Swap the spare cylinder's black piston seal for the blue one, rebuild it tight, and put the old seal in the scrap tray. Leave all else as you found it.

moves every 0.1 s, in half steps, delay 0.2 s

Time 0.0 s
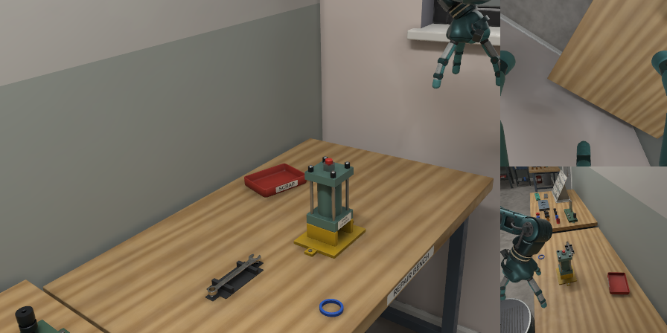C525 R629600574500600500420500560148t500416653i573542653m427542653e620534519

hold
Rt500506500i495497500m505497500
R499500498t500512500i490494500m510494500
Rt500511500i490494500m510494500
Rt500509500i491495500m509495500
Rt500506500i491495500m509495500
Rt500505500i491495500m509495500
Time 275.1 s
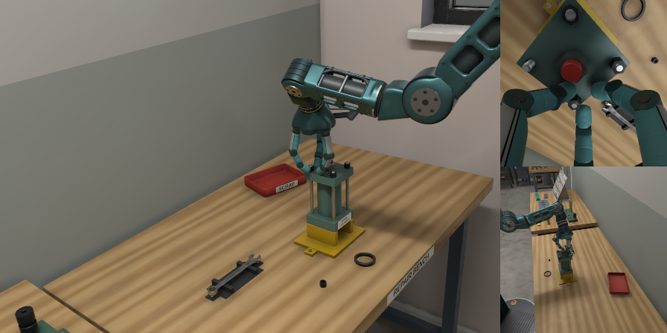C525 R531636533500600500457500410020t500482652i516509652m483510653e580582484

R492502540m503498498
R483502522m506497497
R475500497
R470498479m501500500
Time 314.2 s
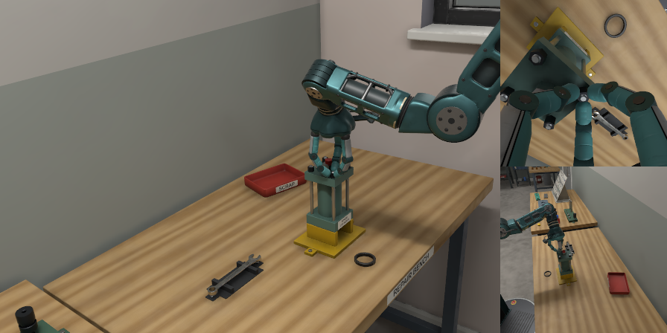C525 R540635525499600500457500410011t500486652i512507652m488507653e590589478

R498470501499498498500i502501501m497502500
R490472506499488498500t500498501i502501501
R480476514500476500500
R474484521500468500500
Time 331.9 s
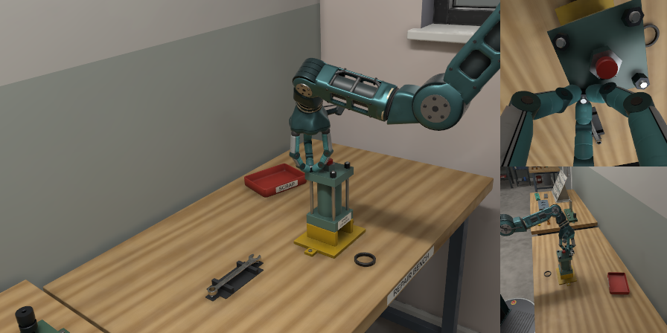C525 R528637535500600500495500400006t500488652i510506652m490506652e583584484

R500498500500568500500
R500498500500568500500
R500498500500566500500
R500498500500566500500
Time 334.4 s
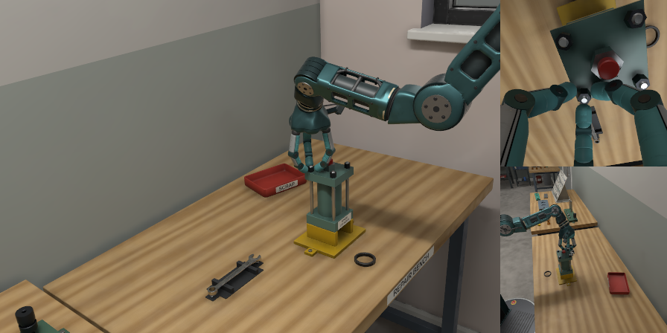C525 R528636536499600500505500400019t500482652i516509653m485509653e585585483

R502500499
R503500497
hold
hold
hold
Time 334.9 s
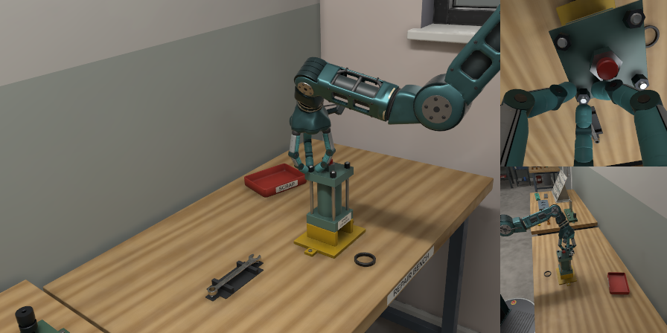C525 R528636535499600500504500400020t500482653i516509653m485509653e585586483

Rt500505500i495497500m505497500
hold
Rt500505500i495497500m505497500
Rt500500499i495497500m505497500
Rt500500499i495497499m501499499
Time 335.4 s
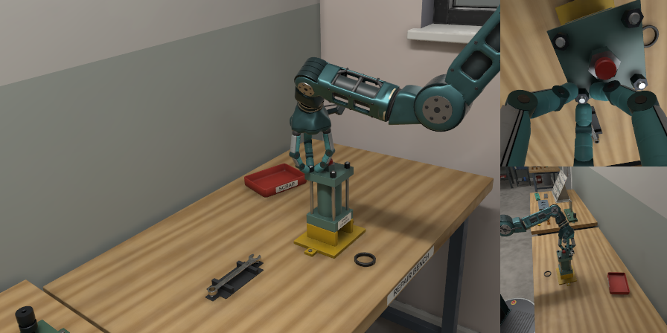C525 R528636535499600500504500400013t500485653i513507653m488507653e585586483

Rt500508496i491495495m510494494
Rt500521489i477487483m524486482
Rt500526485i472484476m530482476
R500500500500514500500t500524486i473484477m529483477
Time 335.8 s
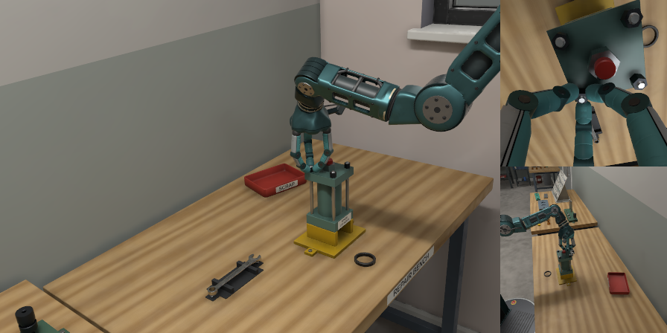C525 R528636535500600500504500400008t500486652i509505653m490506653e585586483

R500500500500542500500i473484478
R500500500500560500500
R500500500499566498500m529483477
R500500500499568498500t500525485i472483476m530482475
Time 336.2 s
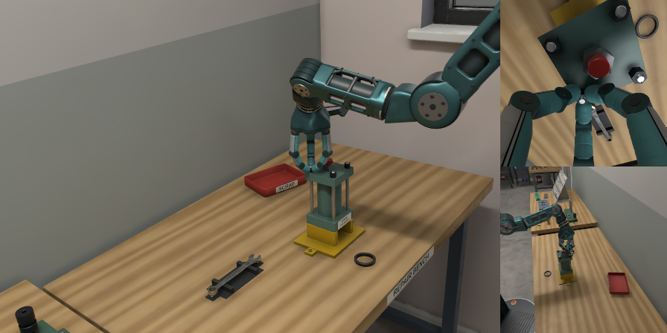C525 R528637535499600500478500402007t500487652i509505652m490506652e581583484

R500500500500568500500t500528482i468482472m534480470
R499500503500474500500i469482473
Ri473484476m535479470
Rm534479470
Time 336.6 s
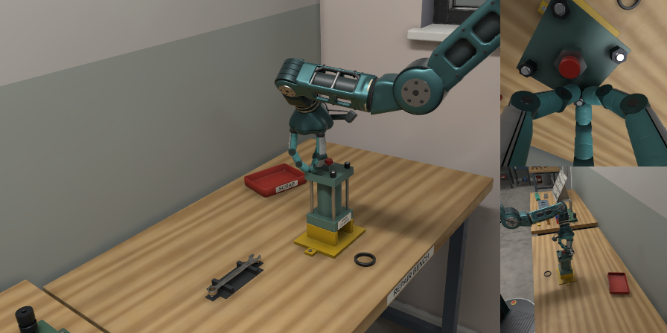C525 R529637534500600499456499410005t500487652i506503650m489506653e578580486

Ri474485477m534479470
Rm534478470
Rt500515492i486492490m519488488
R494498507t500501500i499500500m501500500
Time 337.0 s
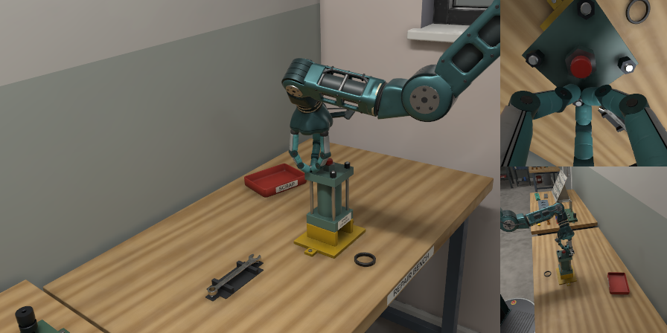C525 R529637534500600499464499407005t500487652i505503650m489507653e579581485

Rt500499500i501500500m499500500
R494498507t500499500i501500500m499500500
R495492504t500498499i501500499m499501499
R495484504t500498499i501500498m499501499
R497476503t500497499i501501498m498501499
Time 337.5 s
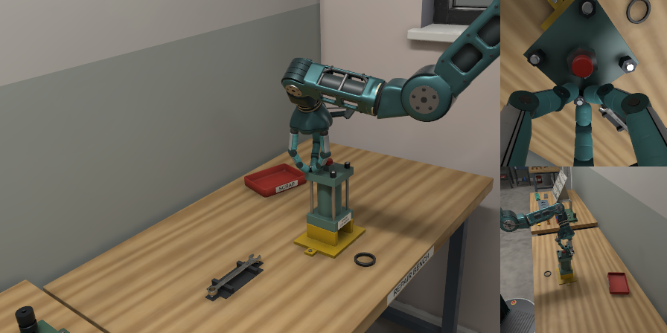C525 R529636535500600499464499407011t500484653i509505652m486508654e579581485

R500470500t500498500
R506470498500492500500i505503501
R509476494500478500500i505503502
R512486491500468500500
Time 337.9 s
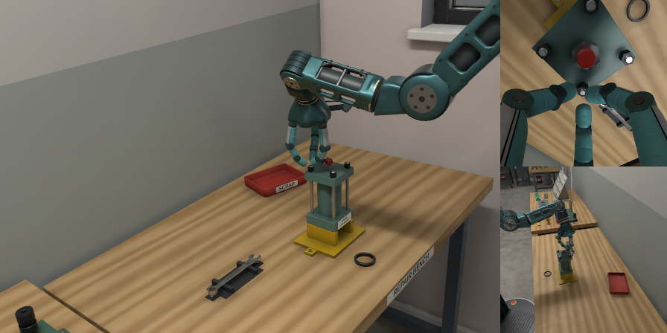C525 R528631535500600500466500406015t500482652i510506650m484509652e579581485

R515490488500462500500i503502501
R518494486500462500500
R518496486500462500500
R518498486500462500500
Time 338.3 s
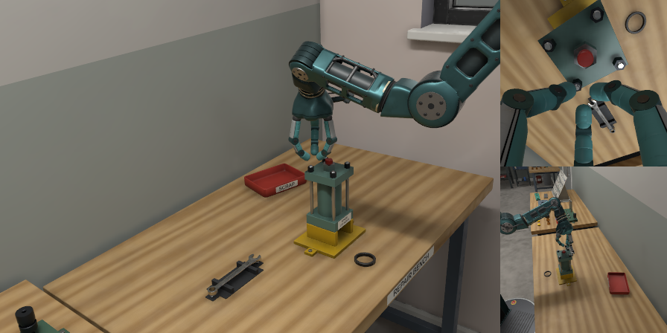C525 R530628533500600500486500401019t500482652i515508652m484509652e583585483

R518500484501462502500
R519502484501462502500
R520502486500462500500
R518502486500462500500
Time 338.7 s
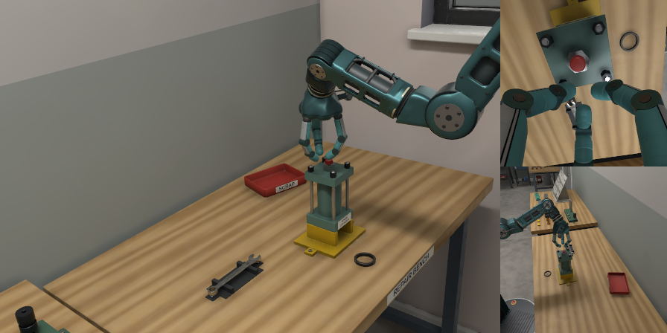C525 R535627530499600500518500402020t500482652i516509652m484509652e593591479

R516506487500462500500
R516510487500464500500
R513512490500466500500
R509518494498476501500
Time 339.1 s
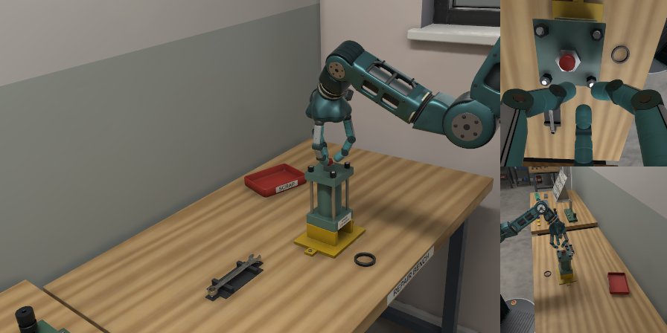C525 R539628527500600500546500411020t500482652i516509652m484509652e599593476

R503530497498488501500
R500534500
R500530500
R500520500
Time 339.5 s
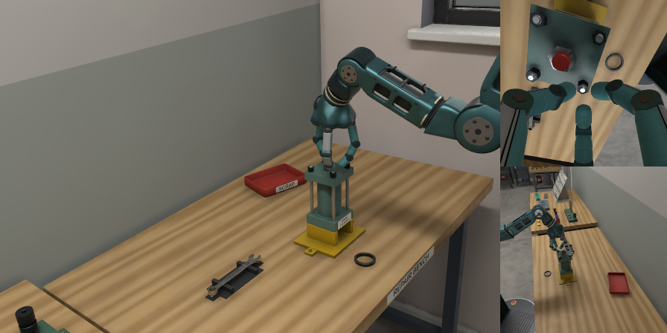C525 R540633525499600500559500419020t500482652i516509652m484509652e602595474

hold
hold
hold
hold
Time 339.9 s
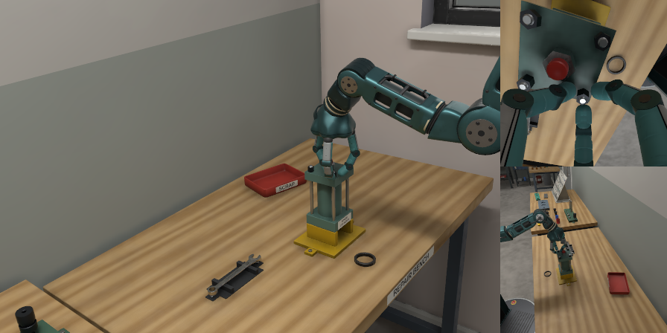C525 R540637525499600500558500419020t500482652i516509652m484509652e603595474

hold
hold
R498500501
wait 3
Rt500504500i497498500m504498500
hold
Rt500504500i497498500m504497500
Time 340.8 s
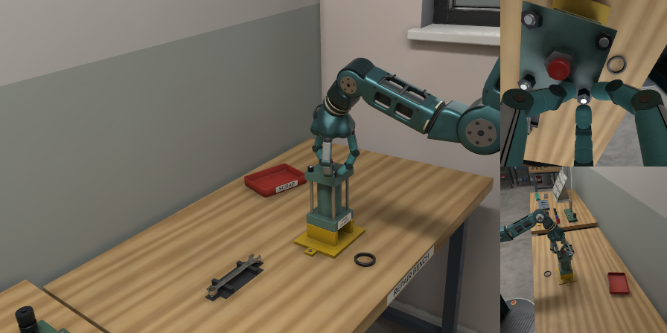C525 R540637525499600500558500419019t500482652i515509652m485509652e603595474

Rt500504500i496498500m505497500
Rt500500501m501500500
Rt500505498i493496497m508495496
Rt500518490i479488485m523487484
Rt500524485i472484478m529483477
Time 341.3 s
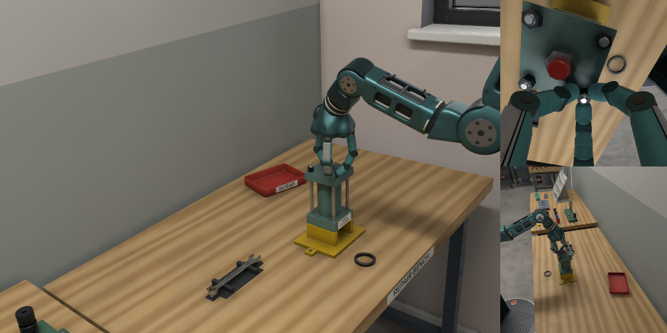C525 R540636525499600500558500419012t500486653i512507653m488507653e603595474

R501498502500516500500t500522486i474485479
R501498502500544500500i475485481
R500498500502564499500
R500498500502568499500t500523485i472484477m530482475
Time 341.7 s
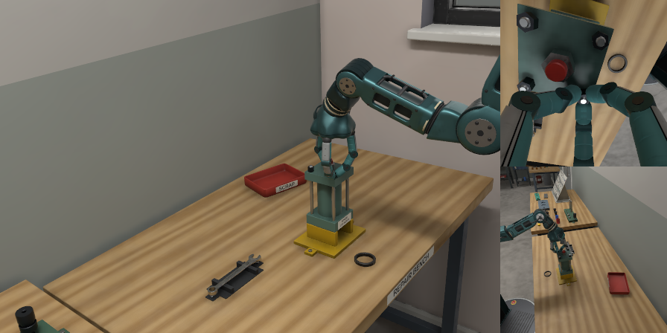C525 R540637525499600499545500411007t500488651i510506651m490506652e602595474

R500498500500568500500t500522486i473485479m528483477
R500496500500570500500t500521487i474485480m527484478
R500496500500560500500t500520487i475486481m527484479
R500498500500540500500
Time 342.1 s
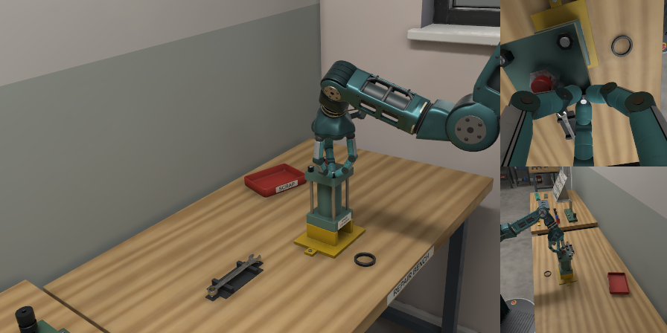C525 R540637525499600500495500400007t500488651i510506651m490506652e595592475

R501496502500528500500
R501496502500522500500t500523485i472484477m530482475
R500500500500500500500t500526483i469482473m533481471
hold
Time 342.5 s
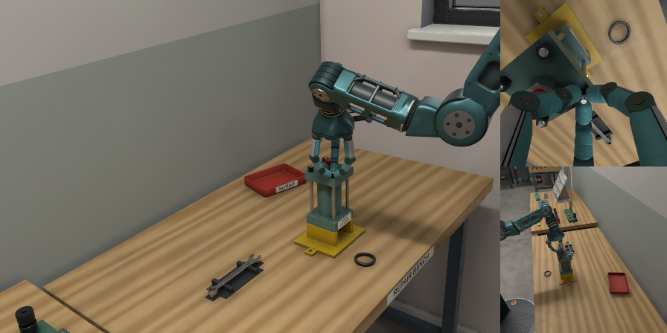C525 R540637525499600500472500404007t500488651i510506651m490506652e593591476

hold
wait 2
Rt500525484i470483475m531482473
R502498499t500512493i484491490m517490489
R502496499t500499500i499500500m501500500
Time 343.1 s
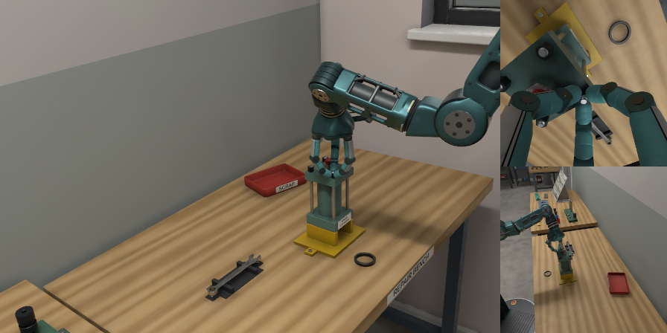C525 R540637525499600500474500403007t500488651i510506651m490506652e593591476

Ri501500500m499500500
R501494502t500499500i501501500m499501500
R501488502t500499499i501501499m499501499
R500480500t500498499i501501499
R500472500t500499500
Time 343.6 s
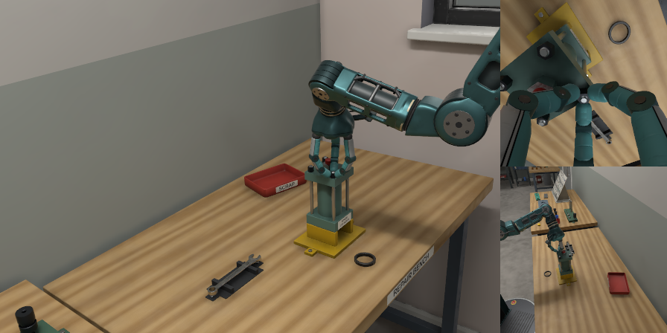C525 R540635526499600500474500403012t500486651i512507652m487507652e592591477

R500466500500498500500t500498501i502501501m497501500
R498466507500486500500t500498501i502501501
R500468517499472498500t500498501i502501501
R498476529500464500500t500498501m498501501
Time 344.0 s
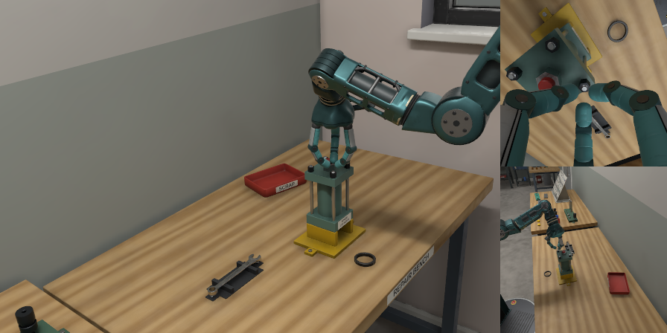C525 R540629526499600501476500403015t500484651i514508651m486508652e592590477

R497482536500462500500i501501501
R496488540500462500500
R495494543500462500500
R495500543500462500500
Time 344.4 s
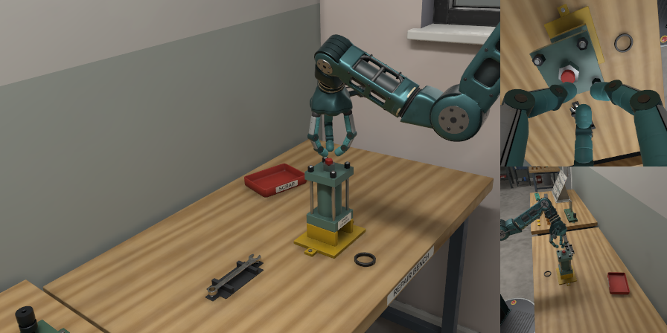C525 R539624533499600500506500400019t500482652i515509652m484509652e592590481

R495504543500462500500
R495510541500462500500
R495516536500462500500
R498522529501464502500
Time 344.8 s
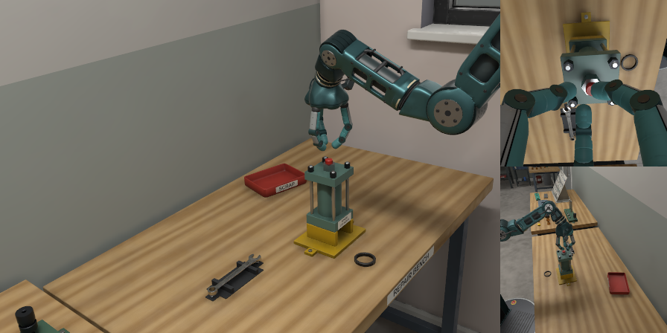C525 R538625543500600499535499406019t500482653i516509653m484509652e592588486

R499528520501468502500
R500532511500482500500
R501534502502494499500
R499532498
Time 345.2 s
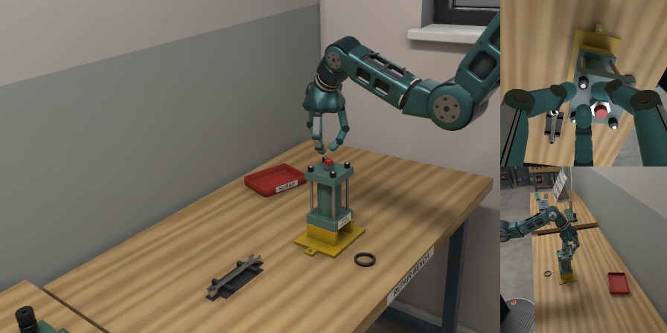C525 R538631547500600499554499416019t500482653i516509653m484509652e594588488

R499526498
R500512500
hold
hold
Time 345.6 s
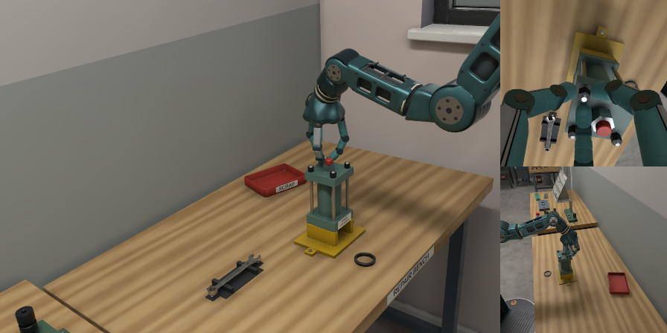C525 R538636547501600500555500416019t500482653i516509653m484509652e595589487

R500500500t500503500i497498500m502499500
Rt500505500i495497500m504497500
Rt500505500
Rt500505500i495497500m505497500
Rt500501499i498499499m501499499
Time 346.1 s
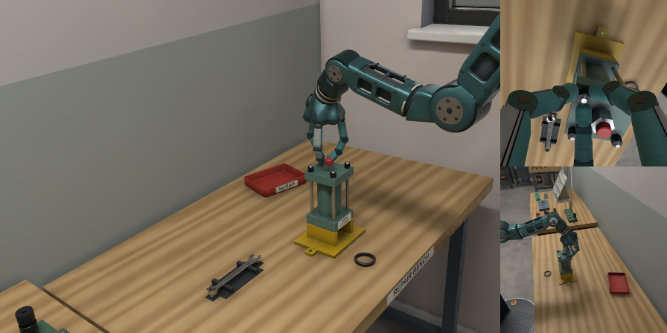C525 R538636547500600500555500416012t500486653i513507653m487508653e595589487

Rt500512493i483490489m516491490
Rt500524485i470483476m529483477
R500500500t500532478i462478464m537479465
R500498500500504500500m536479466
R500498500500528500500t500527481i466480469m533481470
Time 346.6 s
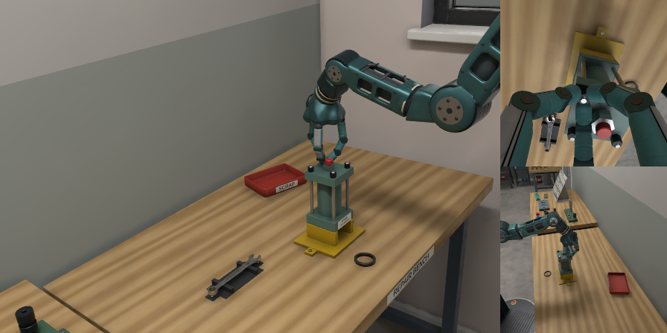C525 R538637547501600500555500416007t500488652i510506652m489506651e595589487

R500498500500554500500t500522486i472484477m527484478
R500498500501566502500t500521487i473484479m526485480
R500498500500568500500
R500498500500568500500
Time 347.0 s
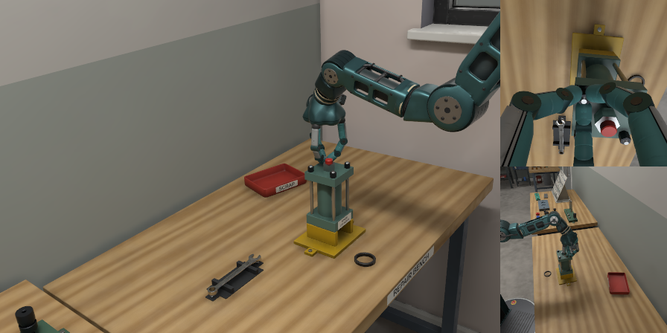C525 R538637547500600500531500405007t500489651i510506652m490506651e592587487

R500498500500564500500
R500498500500548500500
R500498500500532500500
R500498500500524500500
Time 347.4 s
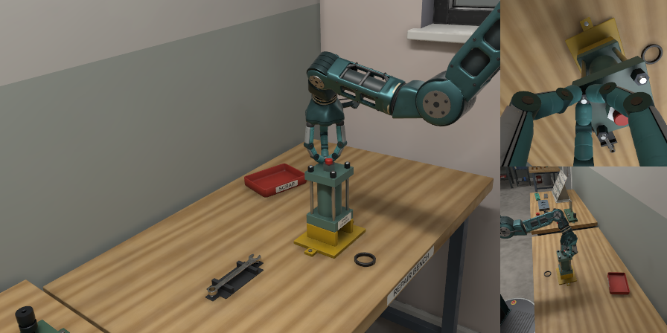C525 R538637547500600500483500401007t500489651i510506652m489506651e586584489

R500498500500522500500t500522486i471483477m528484478
R500498500500522500500t500525483i468481472m531482473
R500500500500492500500
hold
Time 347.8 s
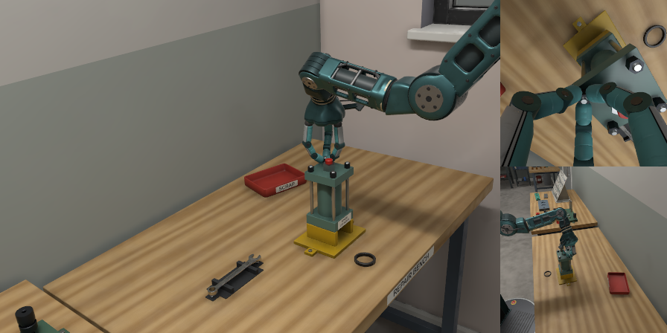C525 R538637547500600500465500406007t500489651i510506652m489506651e584582490

Rm531482474
hold
hold
R500498500t500513493i482490488m517490489
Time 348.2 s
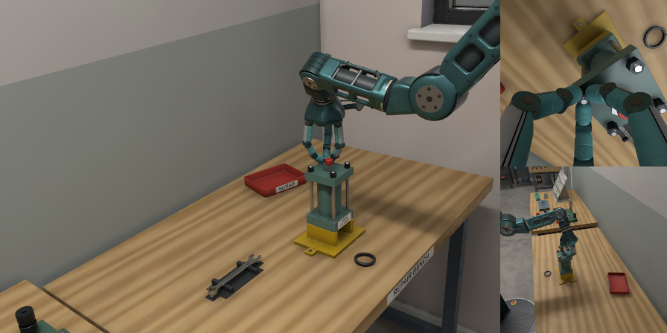C525 R538637547500600500470500405006t500489651i510506652m490506651e585583490

R500496500t500499500i499500500m501500500
Ri501500500m499500500
R500492500t500499500i501501500m499501500
R502478499t500499499i501500499m499501499
R500466500t500498499i501501499m498501499
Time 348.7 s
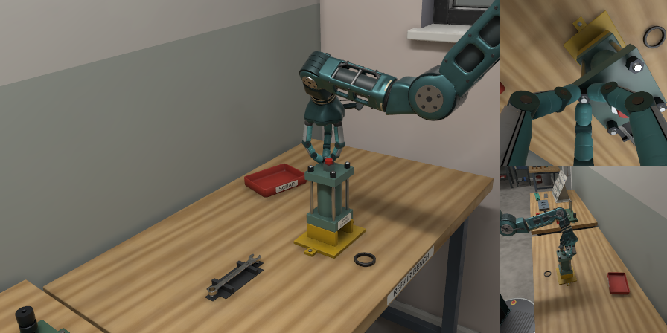C525 R538636547500600500470500405011t500487652i512507653m488507652e585583490

R500464500t500497500i503502500m498501500
R500468500t500497501m498501501
R502480499t500497501m498501501
Rt500498501i502501500
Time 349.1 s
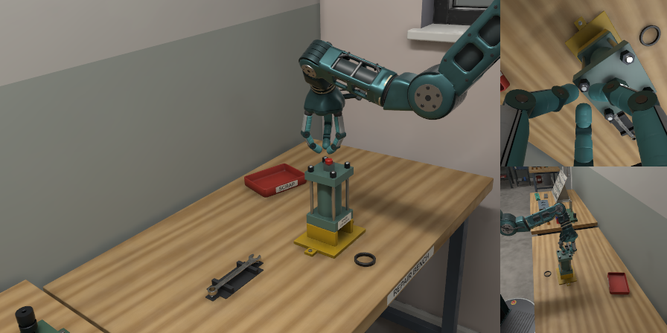C525 R538629547500600500470500405016t500484651i514508652m486508652e584582490

R500500500
hold
Rt500499500m499501500
Rt500490503i508505503m491505503
Rt500469506i526515506m473516506
Rt500449504i545526504m455526504
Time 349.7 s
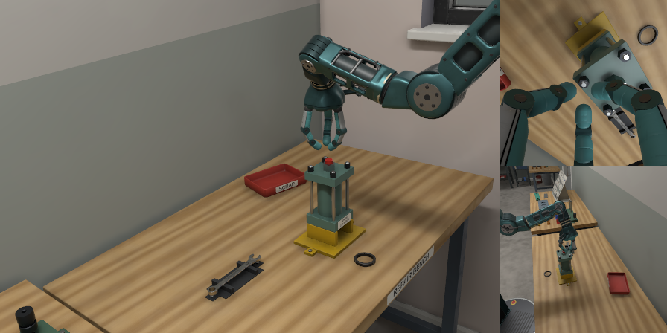C525 R538628547500600500470500405019t500482652i516509652m485509652e584582490

Rt500450498i548528497m452528497
Rt500463494i534520494m466520494
hold
hold
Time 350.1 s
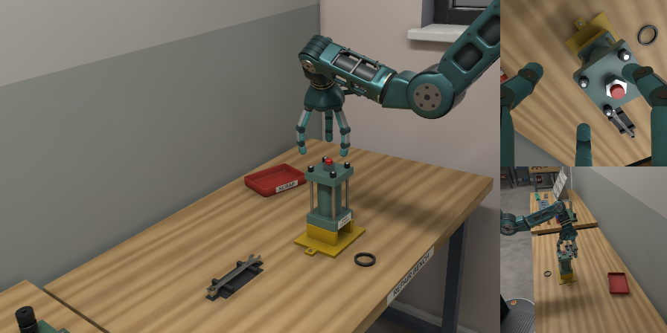C525 R538628547500600500470500405127t500428656i562536656m438536657e584582490

hold
hold
hold
R513494473t500506500i498499500m502499500
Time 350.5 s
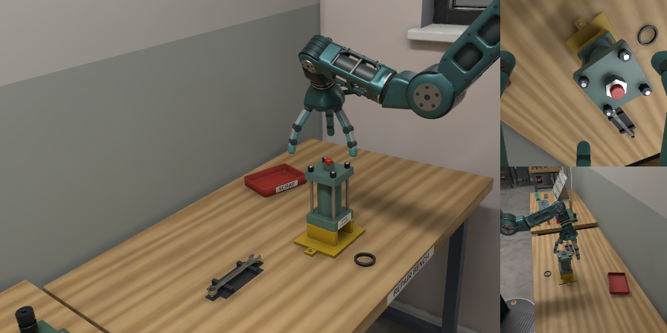C525 R538628547500600500470500405148t500416653i572542653m427542653e584582490

R526490447t500511500i493496500m507496500
R536496423t500512500i490494500m510494500
R544506410t500509500i490494500m509495500
R545526407t500506500i491495500m509495500
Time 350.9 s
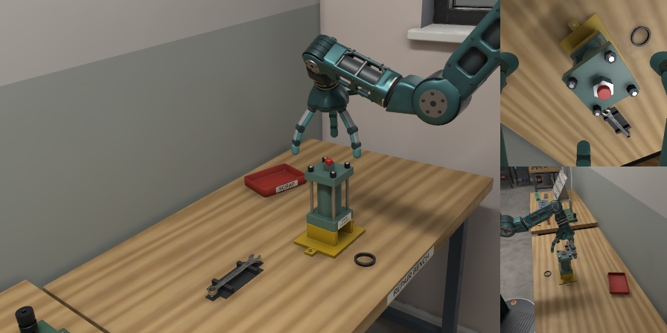C525 R542626540500600500470500405139t500424653i568539653m432539653e589588484

R542546415t500505500i491495500m509495500
R533566427t500505500i491495500m509495500
R528582440t500506500i491495500m509495500
R521594455t500507500i490494500m509495500
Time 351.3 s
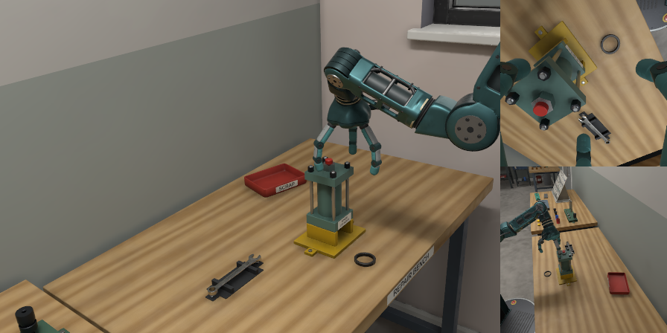C525 R551634520500600500470500405115t500433653i556532653m443533653e602595471

R515600466t500507500i490494500m509495500
R510602477t500508500i490494500m509495500
R507600486t500508499i490494496m510494498
R504584494t500508500i490494492m510494494
